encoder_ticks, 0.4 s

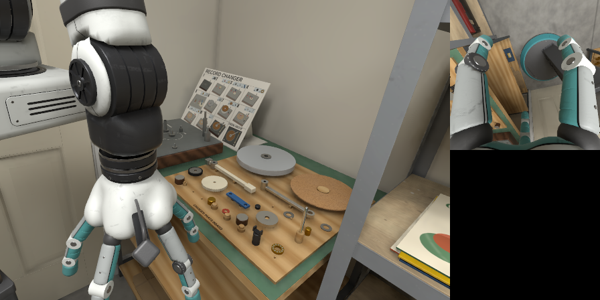R joints 93 23 140 4 17 172, 45 -329 135, 2 0 -100, 0 100 0, 158, tips 0 -90 147, 85 -28 147, 53 73 147, -53 73 147, -85 -28 147. Torso joints 847. Base. Camera -137 -542 436, 81 43 -41, 50 -86 8
3112,2313,3641,2096,2238,4009,158,0,-90,147,85,-28,147,53,73,147,-53,73,147,-85,-28,147,847,0,0,2048

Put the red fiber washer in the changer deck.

3112,2304,3643,2094,2244,4011,158,0,-90,147,85,-28,147,53,73,147,-53,73,147,-85,-28,147,805,0,0,2048
